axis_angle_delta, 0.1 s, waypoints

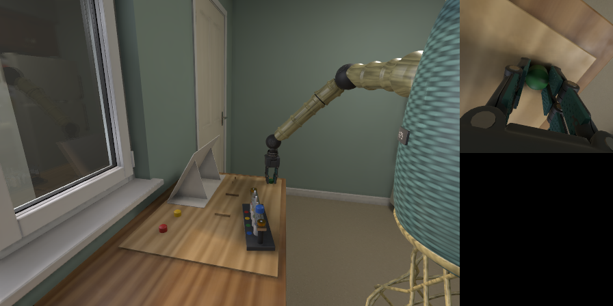R 618 -705 31, -1 0 -100, -92 -40 0, 30. Base. Camera 332 539 563, 39 -88 -28, -91 -41 1

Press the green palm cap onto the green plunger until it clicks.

position: 0.0 0.0 -0.1; rotation: 0.70 -0.39 -0.60 0.9; gripper: 0.0
base: 0.0 0.0 0.0
